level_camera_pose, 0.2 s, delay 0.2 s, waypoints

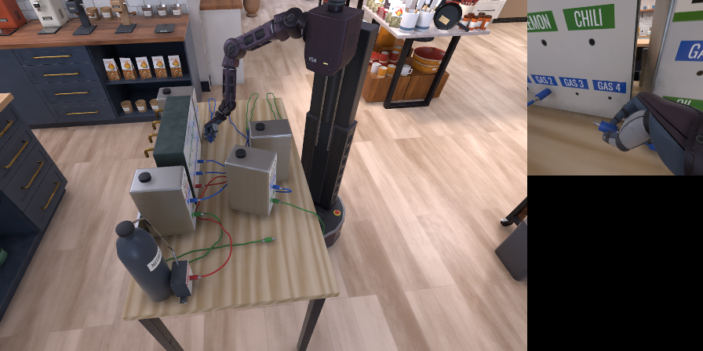R -272 913 1159, 3 75 -66, -100 3 -2, 4, tips 14 28 104, 13 51 105, 6 38 53, -8 35 47, -18 35 43. Base. Camera 1830, 0 71 70, 100 0 0
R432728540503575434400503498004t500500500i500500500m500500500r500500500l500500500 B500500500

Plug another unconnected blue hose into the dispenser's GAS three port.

R434727534501569428406526523000t500513496i502487495r500501499 B499500500
